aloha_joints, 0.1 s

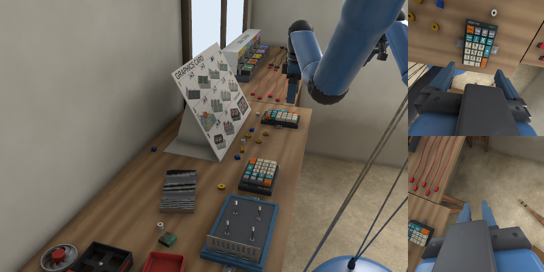R joints 29 -8 138 0 -95 0, 411 -398 191, 50 -27 -82, -48 -88 0, 28. L joints -38 26 85 0 -111 70, 476 -92 112, 0 0 -100, 53 -85 0, 94. Torso joints 702. Base. Camera -238 895 564, 69 -56 -47, -63 -78 0
[-0.660, 0.449, 1.492, 0.000, -1.938, 1.214, 1.00, 0.506, -0.146, 2.410, 0.004, -1.662, -0.007, 0.29, 0.702, 0.000, 0.000, 0.000]

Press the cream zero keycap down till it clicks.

done
